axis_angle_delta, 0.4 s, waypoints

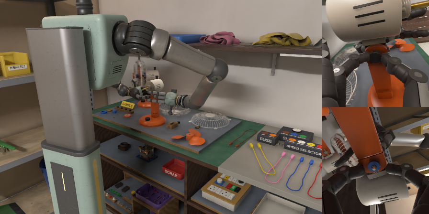R 537 -61 959, 19 98 -1, -95 19 26, 31, tips 0 -25 129, 23 102 129, 0 23 130, -23 100 131. L 551 -8 958, -18 -98 2, -95 17 -26, 14, tips 0 17 144, 23 -84 143, 0 -15 146, -23 -84 143. Base. Camera -755 -717 1369, 85 42 -31, 43 -90 -2

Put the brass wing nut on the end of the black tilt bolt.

right position: -0.3 -1.8 0.0; gripper: 3.1; thumb: 0.0 0.0 0.0; index: 0.0 0.0 0.0; middle: 0.0 0.0 0.0; ring: 0.0 0.3 -0.3
left position: 0.0 -0.1 0.0; gripper: 0.0; thumb: 0.0 -2.8 -1.5; index: 0.0 -0.4 -0.3; middle: 0.0 4.1 -2.7; ring: 0.0 -0.4 -0.3
base: 0.0 0.0 0.0
